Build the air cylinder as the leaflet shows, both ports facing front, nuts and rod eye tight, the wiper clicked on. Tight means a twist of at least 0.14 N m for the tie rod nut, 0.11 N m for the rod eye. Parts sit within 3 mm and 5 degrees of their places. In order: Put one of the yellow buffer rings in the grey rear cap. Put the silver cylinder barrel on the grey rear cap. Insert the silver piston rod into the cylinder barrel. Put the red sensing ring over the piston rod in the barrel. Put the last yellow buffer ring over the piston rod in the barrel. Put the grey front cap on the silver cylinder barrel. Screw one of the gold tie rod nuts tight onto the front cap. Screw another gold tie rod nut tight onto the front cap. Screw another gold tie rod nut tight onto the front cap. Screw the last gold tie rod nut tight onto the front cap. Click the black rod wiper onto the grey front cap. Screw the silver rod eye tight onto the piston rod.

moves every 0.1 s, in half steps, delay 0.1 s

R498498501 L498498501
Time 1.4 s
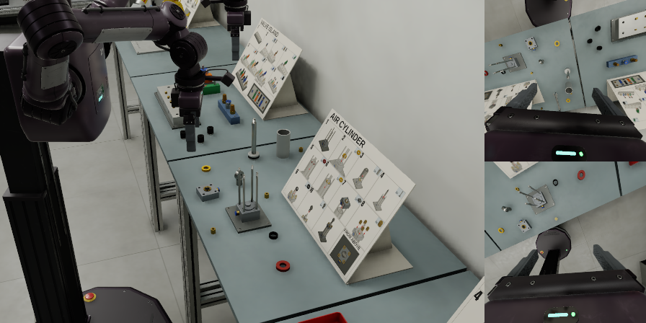C531 R472658540500600500500500400110e415575490 L496645648500600500500500600110e429575682

R498494501 L496494501
R498480499e503482503 L496480501e505482496
R496464499e505464503 L498464501e505466496
R496458501e507458502 L498458499e505458496
R496466501e507462502 L496466499e506464498
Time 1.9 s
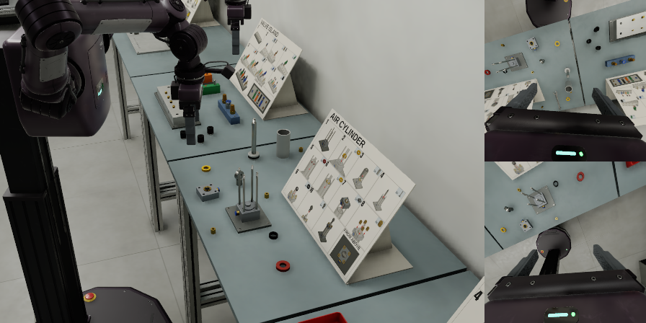C531 R472653540500600500500500400110e414570490 L496639648500600500500500600110e429571682

R498478501e507476502 L496478501e506478498
L498494501
hold
hold
hold
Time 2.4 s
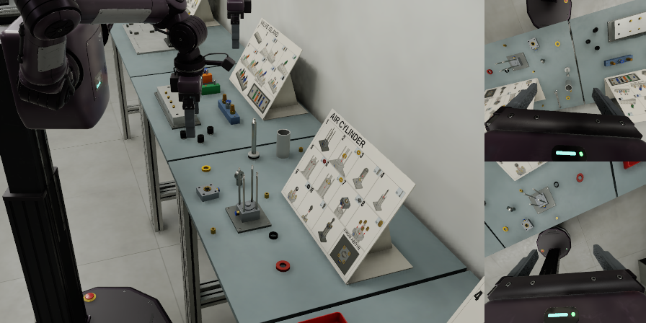C531 R472649540500600500500500400110e415565490 L496636648500600500500500600110e429566682

R496498499
B503498502
B510492508
B520483516
B530476523
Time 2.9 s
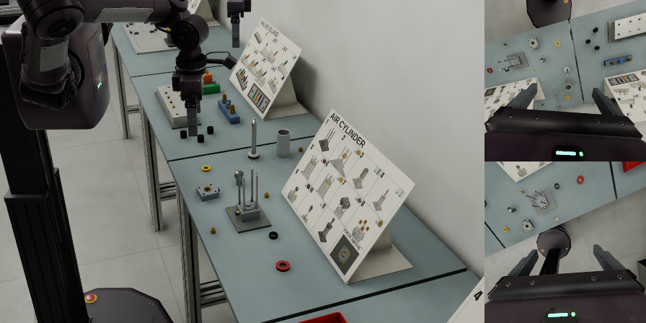C531 R474648540500600500502500400110e418565489 L497635649500600500499500600110e430566681

B537471528
L506500492 B541468530
B542467531
B539470530
B532475525
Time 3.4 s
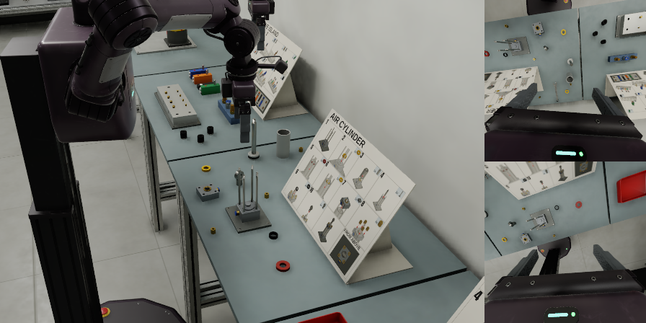C531 R501650534499600500511500401110e449565479 L512636645499600500489500599110e441566671

B524481519
B514489511
B506495505
B508491507
B518481516
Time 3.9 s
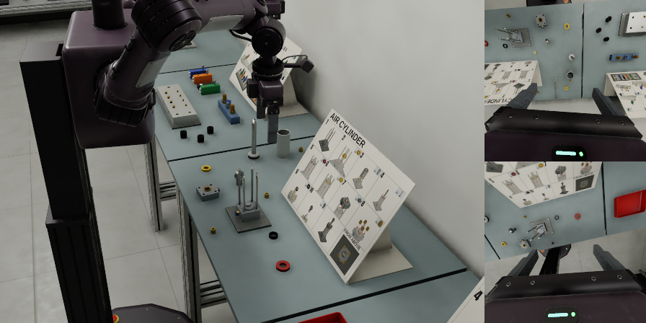C531 R515649534500600500518500402110e467565474 L519635645500600500482500598110e446566667

B529470524
B536463529
B538461531
B536463530
B530469526
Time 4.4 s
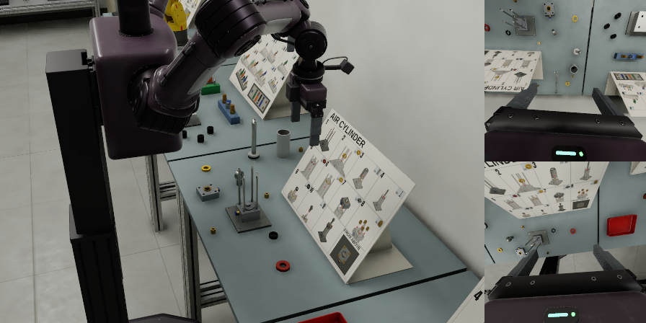C531 R540650530499600500528500404110e494565468 L534636641499600500473499596110e457566656

B521479519
B510490509
hold
hold
hold
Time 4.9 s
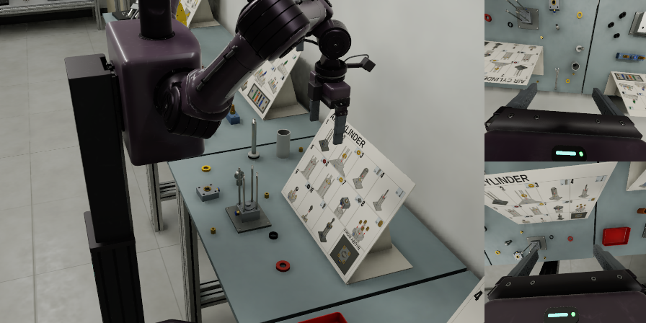C531 R548649531500600500532500405110e511565465 L536635641500600500468500595110e461566652

hold
hold
hold
hold
hold
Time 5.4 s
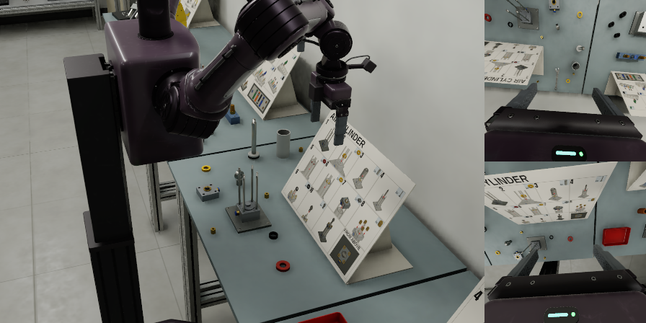C531 R549649530499600500532500405110e511565465 L538636641499600500468500595110e463566651

hold
hold
hold
R503500495
R505496490502502499500
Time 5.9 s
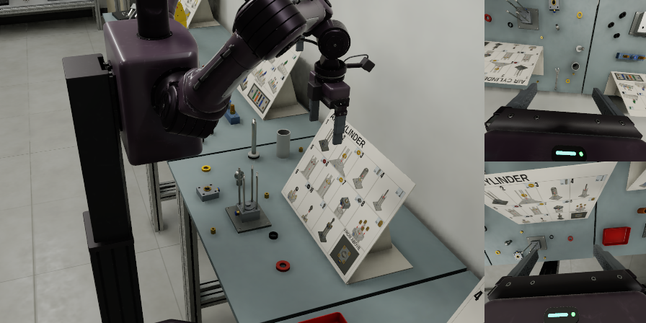C531 R549649530500600500532500405110e511565465 L537635641500600500468500595110e462566651

R506492484503504497500
R506492477503504495500e488500489
R509490472503504497500e484498488
R510488470503506497500e482502482
R513490467505508494500e481506478
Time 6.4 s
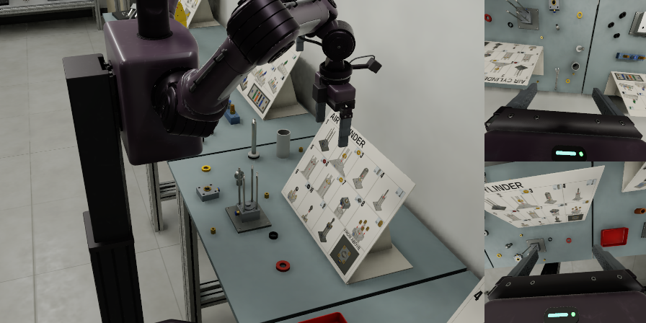C531 R551648526502600502529502404110e508566461 L537635641500600500468500595110e462566651

R514490461507508494500e478508473
R512490457507508496500e475510470
R512490455509508495500e472514469
R509492454509508495500e471520465
R506494455512506497500e472524462
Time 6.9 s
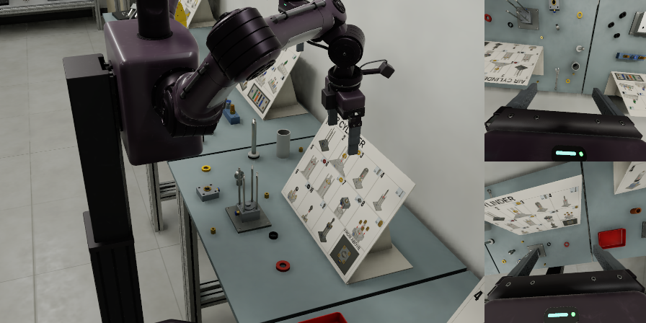C531 R556645515506599509522507403110e500569451 L537636641500600500468500595110e462566651

R504498457513506496500e472528462
R503502460513504496500e472532462
R500508465514502498500e475538464
R500512471516502497500e479544464
R496516478518500497500e481550464
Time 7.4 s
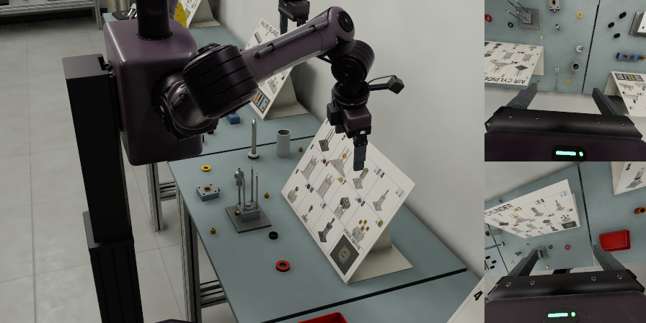C531 R557645503510597522518520404110e492579440 L537635641500600500468500595110e462566651

R492520488518496499500
R491524498518492499500
R492526509518490499500e499558475
R489528520518486499500e506564477
R486528531518482497500e516566485
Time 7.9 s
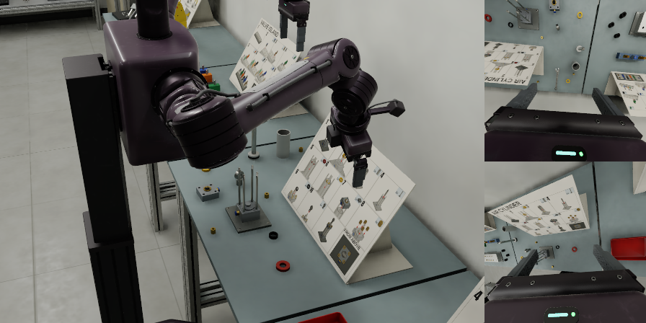C531 R557652501509591540523537410110e488595430 L537635641500600500468500595110e462566651

R485528542518480497500e524566489
R483526551516476497500e534562494
R482524559513472496500e544560502
R479520564513470494500e548556507
R476516569510468493500e551550512
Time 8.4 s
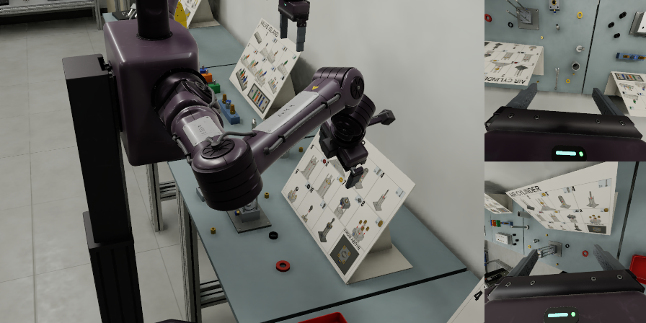C531 R553660513501583556542550424110e494612428 L537635641500600500468500595110e462566651

R475514570508466491500e556542519
R470516567506464492500e559530523 Le508500498
R469512565503462489500e558520529
R465510566500458485500e566510533
R465512558496462487500e562498534
